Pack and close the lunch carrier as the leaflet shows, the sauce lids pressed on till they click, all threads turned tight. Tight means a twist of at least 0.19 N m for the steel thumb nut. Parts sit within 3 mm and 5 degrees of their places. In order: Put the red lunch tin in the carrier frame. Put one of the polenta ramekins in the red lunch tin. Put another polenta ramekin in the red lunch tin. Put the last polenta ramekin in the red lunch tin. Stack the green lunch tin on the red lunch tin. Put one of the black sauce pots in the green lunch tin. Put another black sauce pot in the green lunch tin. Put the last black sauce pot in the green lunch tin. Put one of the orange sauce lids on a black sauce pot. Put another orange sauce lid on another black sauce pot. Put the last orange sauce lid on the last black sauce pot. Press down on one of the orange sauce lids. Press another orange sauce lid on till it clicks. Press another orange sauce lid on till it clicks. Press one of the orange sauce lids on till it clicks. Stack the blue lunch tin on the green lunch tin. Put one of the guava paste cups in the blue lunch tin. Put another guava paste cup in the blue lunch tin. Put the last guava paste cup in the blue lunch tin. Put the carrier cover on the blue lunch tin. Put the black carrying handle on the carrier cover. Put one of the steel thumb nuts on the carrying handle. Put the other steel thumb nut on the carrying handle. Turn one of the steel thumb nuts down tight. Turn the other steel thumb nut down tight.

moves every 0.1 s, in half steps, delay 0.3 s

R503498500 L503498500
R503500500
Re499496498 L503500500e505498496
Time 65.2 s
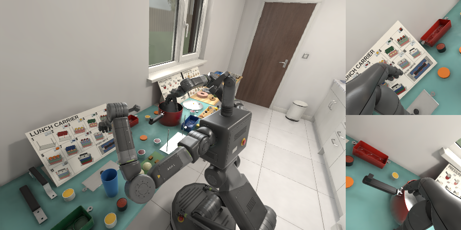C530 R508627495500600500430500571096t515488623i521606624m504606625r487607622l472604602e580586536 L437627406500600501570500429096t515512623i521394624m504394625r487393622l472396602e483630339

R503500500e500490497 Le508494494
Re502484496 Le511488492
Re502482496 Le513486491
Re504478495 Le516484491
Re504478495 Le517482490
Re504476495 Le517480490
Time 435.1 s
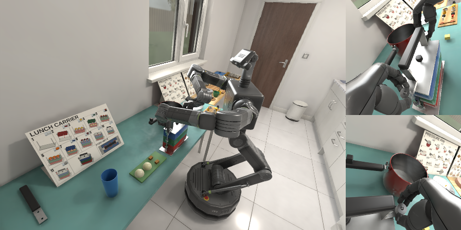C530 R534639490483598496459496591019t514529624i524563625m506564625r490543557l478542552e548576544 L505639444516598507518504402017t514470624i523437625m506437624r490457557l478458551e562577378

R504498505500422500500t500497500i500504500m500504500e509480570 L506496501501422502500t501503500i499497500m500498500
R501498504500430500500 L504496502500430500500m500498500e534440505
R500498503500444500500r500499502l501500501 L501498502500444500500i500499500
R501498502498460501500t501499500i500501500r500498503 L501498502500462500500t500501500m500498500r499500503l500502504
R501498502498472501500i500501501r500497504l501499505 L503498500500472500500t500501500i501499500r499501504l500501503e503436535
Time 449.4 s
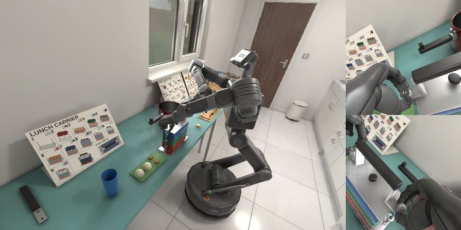C530 R534639490492598484403496525016t516531623i524561624m507563625r490540559l479540554e551571566 L503639445505598517588504453017t516469624i523437625m506437624r491459558l479460553e574560378

R503498500500570500500t502506499i499500500m499495498l500501499e487520435 L500498503500570500500i499506498r499499499
R504498499500578500500t501503499i500501500m500496499r499502499 L501498504500580500500t500488496i499504498m501505498r500498499l500499499
R504500499500572500500r499501501l500500501 L501498504501574502500t499492498i499503499m501504499
R504500499500560500500t501504499i500498500m500495498 L502496503501560502500t499494498i499502499m501503499
R504498499500534500500t502506498i499497499m500493497 L504496505500536500500t499492498i500503500m500504499
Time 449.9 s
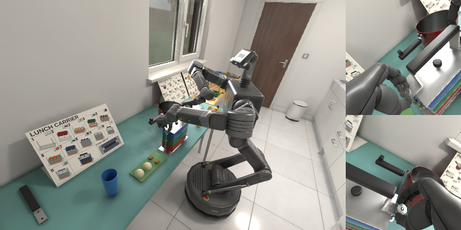C530 R533639490486598489425497566018t514530624i523561625m506564626r490542556l478541551e549572554 L503639445512598513558503418017t515468624i524436625m505437625r490458556l478459551e570575373

R504498499500512500500t502511497i499495498m500491496 L505498504500514500500
Ri499495498r500500499l501500499 L504496502t500490497i500504499m500505498
Rt502513497i499494498m499489496 Li499502499m500504499
R503498500m499491497l500500499 Lt500493498i499501499m500503499
R501498502t501505499i500498500m500496499l500500501 L502498503t500498500i500501500m500501500
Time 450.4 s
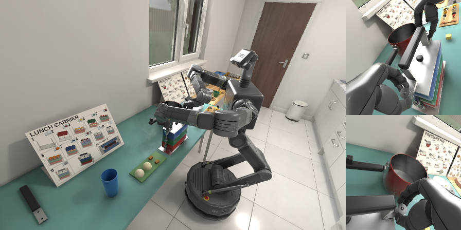C530 R533639490482598497460496591018t515530623i523562625m507564625r490542557l478541552e548576544 L503639445516598507517504402018t515470624i524437625m506437625r490457556l478458551e561578379

R501498504499494498500t500499500i500501500m501500500r500500501 L502498503498494501500t500501500i501500500m500500499
R501498504499462498500t500498500m500501500l500500501 L501498502498460501500t500501500i500499500m500499500
R499500506498424501500t500498500i500502500m500502500 L503498500498424501500t500502500i500498500m500498500
R502498506498412501500t500498500i500503500m500503500e509474570 L504498499500414500500t500502500i500497500m500497500
R502498506500420500500t499498500i500503500m500503500 L506496501501422502500t500504500i500496500m500496500e547460486
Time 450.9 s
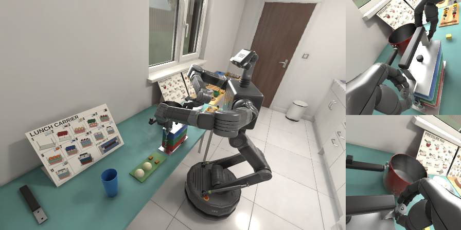C530 R533639490483598496458496591019t515530624i524562625m507565626r490542557l478541552e548576544 L503639445516598507519504402019t514471625i524436625m506436625r490457556l478458551e561577379

R501498504500428500500 L504496502500428500500i500497500
R500498503500442500500i500502500m500502500r500500501 L502496503500442500500r500502504l500502504
R500498503500460500500 L501498502500460500500t501501500r500501504l500501503
R501498502500472500500 L502498499500470500500r500502507l501502506
R501498502500474500500 L502498499500474500500r500500504l501501503e500430550
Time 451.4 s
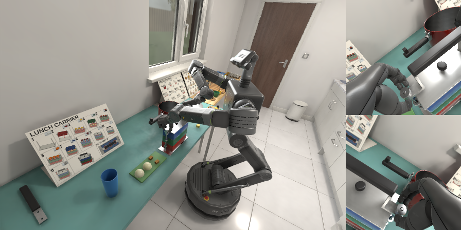C530 R533639491490598485408497539026t515526624i524566625m507568626r490542558l478541552e550571565 L503639445507598516580504440028t514475624i524431625m506431625r490457556l478458551e574564376

R501498502500474500500 L503498500500474500500r500500504l500500502e496422565
R502498503498474501500i500501500r500500502l500500502 L504496502500474500500r500500502l500500502e495428568
R502498503498474501500 L504496502500474500500r500500502l500501502
R500498503500474500500 L504498502502474499500l501501503e500494507
R500498500500470500500r500499501 L504500502500468500500i500499500r500501502
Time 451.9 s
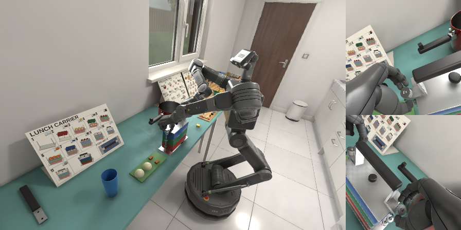C530 R533639491494599484401497515027t514526624i524567625m507569626r490542558l478541553e552572571 L503639445503598517592504461029t515475624i524431625m506431625r490459563l479461556e574549386

R500498500500458500500r500499501l501499501 L503498500500456500500
R501498502500460500500t501500500 L500496500501458502500
R501498504498478501500 L500496503500476500500
L501496504
hold
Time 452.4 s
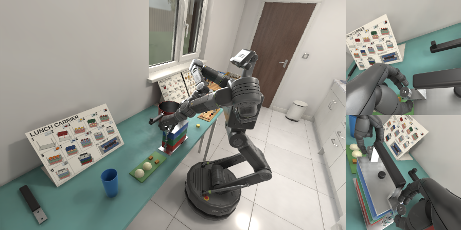C530 R533639491499599483401497486028t514525624i524568625m507569626r490541561l478541555e554573580 L504639445499598518599503489029t515475624i524431625m506431625r490460566l479461559e574549386

R503498500500500500500
hold
hold
R503498500t500504500i500497500m499494499r500499505l501499504 Lt500495500i500504500m500505500
R503498500500502500500 L501498504
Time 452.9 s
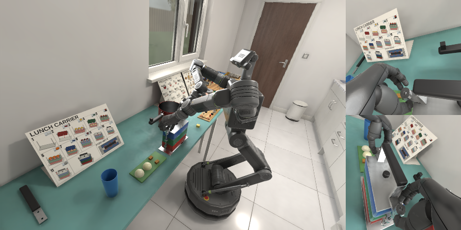C530 R533639491500598482403496476028t515525624i524568625m507569626r490541561l478540555e555574583 L503639445497598518600503499029t515475624i524430625m506431625r490460566l479461559e573550386

Rt500504500 Lt500495500m500505500
R503498500500504500500i500501500m500499499r500500501 L501498502498504501500t500499500i500499500m500501500
R503498500500512500500t502516495i499495498m500494497r500500498l500500499 L501498502500512500500t501490497i499503499m500504498r500500499l500500499
R503498500500522500500t503529489i498488496m500488495r500500497l500500497 L501498502500522500500t502477491i498510497m499510495r500500497l500500498
R500496500500528500500t504534485i498485495m499485493 L501498502500528500500t503468486i498515495m499515493l501500497
